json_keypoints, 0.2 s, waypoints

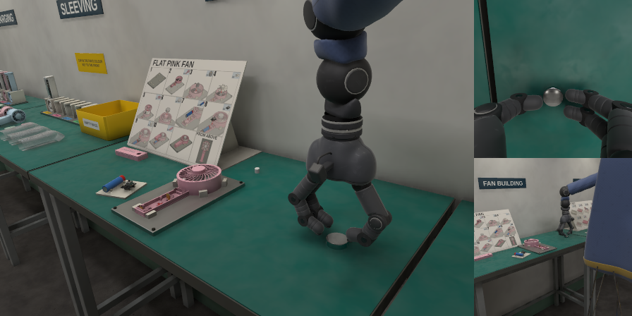R 673 -471 18, -1 0 -100, 19 98 0, 35, tips 0 -28 158, 15 29 159, -15 29 160. Base. Camera 148 -634 376, 77 52 -36, 54 -84 -7
{"arm": {"points": [674.2, -471.1, 138.1, 667.8, -497.6, 18.1, 678.4, -444.0, 18.1], "thumb": [0.0, -28.1, 158.0], "index": [15.2, 29.2, 159.4], "middle": [-15.2, 28.9, 159.8]}, "base": [0.0, 0.0, 0.000]}

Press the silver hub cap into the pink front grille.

{"arm": {"points": [673.4, -470.7, 128.3, 667.5, -495.2, 8.3, 677.4, -445.3, 8.4], "thumb": [0.0, -25.1, 157.0], "index": [15.2, 27.2, 158.4], "middle": [-15.2, 27.8, 159.1]}}
